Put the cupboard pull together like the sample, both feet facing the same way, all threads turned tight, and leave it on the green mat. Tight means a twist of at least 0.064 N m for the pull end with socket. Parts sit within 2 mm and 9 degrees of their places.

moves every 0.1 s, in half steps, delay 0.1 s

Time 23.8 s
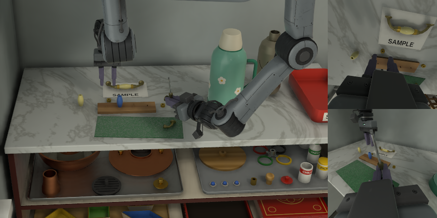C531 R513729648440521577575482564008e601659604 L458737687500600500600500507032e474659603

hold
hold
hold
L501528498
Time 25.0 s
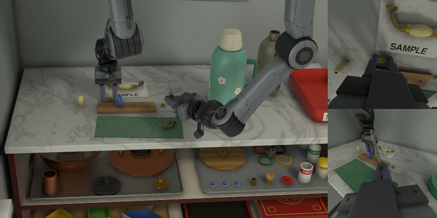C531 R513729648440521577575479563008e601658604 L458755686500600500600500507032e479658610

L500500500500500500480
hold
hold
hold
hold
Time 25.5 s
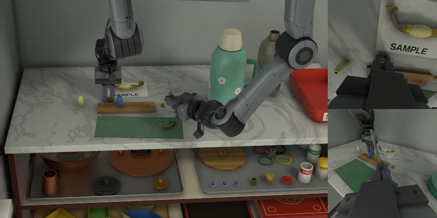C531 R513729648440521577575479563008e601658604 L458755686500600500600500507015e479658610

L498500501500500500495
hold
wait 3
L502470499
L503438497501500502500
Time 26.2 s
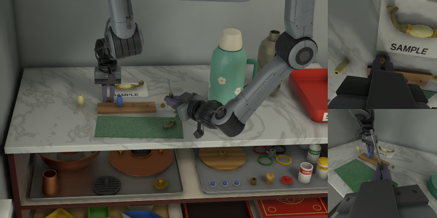C531 R513729648440521577575479563008e601658604 L458755686500600500600500507015e478658610

R500500500 L511422489503498503500
L527416476508496506500
L546424461513496509500
L560438447515496509500
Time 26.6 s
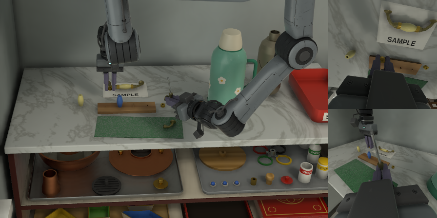C531 R513729649440521577575479563008e601658604 L461739684497600503600502509015e477659598

L566444443514498505500
L568446443513500501500
L568446443510502499500
L569446440509502496500
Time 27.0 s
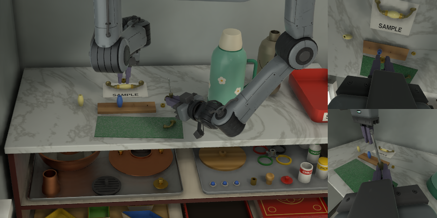C531 R513729648440521577575479563008e601658604 L475726672493599514599506511015e469656580

L569446440506504490500
L572446442503504489500
L574446443500504485500e408498545
L572446442496506485500e389496575
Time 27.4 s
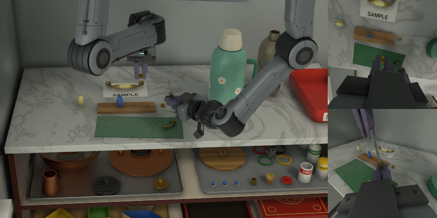C531 R513729648440521577575479563008e601658604 L490713659499598520600499509015e455654576

L565450441492506484500e402488575
L557454443490504484500e436488546
L549462452490502484500e472494520
L540470465493500487500e492500510
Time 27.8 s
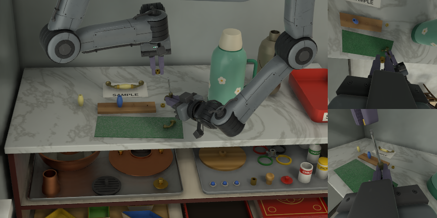C531 R513729649440521577575479563008e601658604 L504703647511598516599488506015e434652590

L524482481496500493500
L509492494
hold
hold
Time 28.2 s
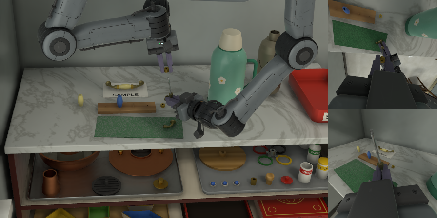C531 R513729648440521577575479563008e601658604 L510698642517598512598482506015e433652593

hold
L504514501
L509528502e551508427
L510528499e558504421
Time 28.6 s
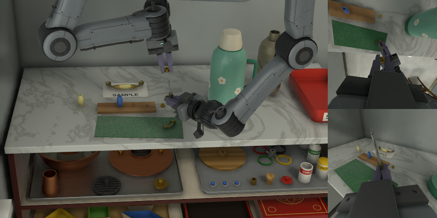C531 R512729649440521577575479563008e601658604 L510699642517598512598482506015e435652591

L504524501500500500500e552500439
L503522503e549500450
L502520501e543498458
Le526496474
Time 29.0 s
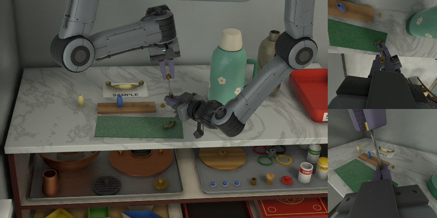C531 R513730648440522577575479563008e601659604 L512705642517598512598482506015e447653576

L498508501
hold
hold
L499492498
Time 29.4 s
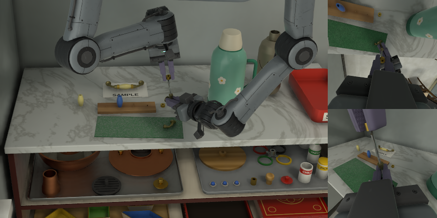C531 R513730649441522577574479563008e601659604 L512706642518598512598482506015e450652573

L497478497
L495472497
L495472497
L495482497
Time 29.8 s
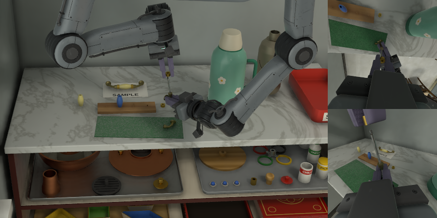C531 R512729649440521577575480563008e601659604 L511702642517598512598482506015e439653585

L499490496
L501498498
hold
hold
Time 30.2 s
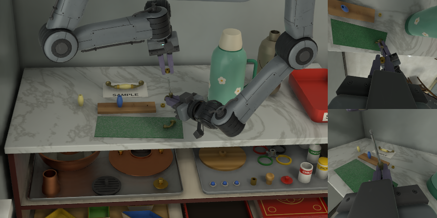C531 R513729648440521577575479563008e601659604 L511699641517598512598482506015e434652590

hold
L501510504
L500522508
L503526505498500499500
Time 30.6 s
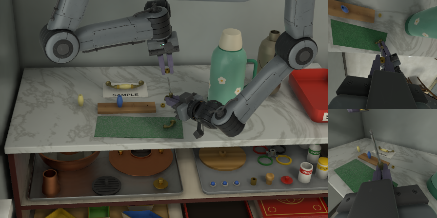C531 R512729649440521577575479563008e601659604 L511700642517598512598482506015e436652588

L503524503
L501520504
L499516502
L499512502
